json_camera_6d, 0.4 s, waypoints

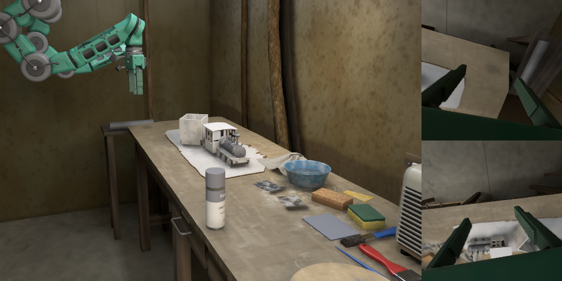R -298 -198 1512, 0 97 26, -47 -23 85, 91. L -428 -275 2110, 0 97 26, -36 -24 90, 104. Base. Camera 502, 0 -97 -26
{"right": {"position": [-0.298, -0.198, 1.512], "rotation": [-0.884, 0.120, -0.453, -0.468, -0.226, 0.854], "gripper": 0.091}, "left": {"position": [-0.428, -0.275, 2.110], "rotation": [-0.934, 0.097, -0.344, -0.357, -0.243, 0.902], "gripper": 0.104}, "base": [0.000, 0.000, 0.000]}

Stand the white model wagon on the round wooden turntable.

{"right": {"position": [-0.245, -0.201, 1.609], "rotation": [-0.743, 0.182, -0.644, -0.669, -0.189, 0.719], "gripper": 0.045}, "left": {"position": [-0.428, -0.275, 2.110], "rotation": [-0.934, 0.097, -0.344, -0.358, -0.242, 0.902], "gripper": 0.104}, "base": [0.000, 0.000, 0.000]}
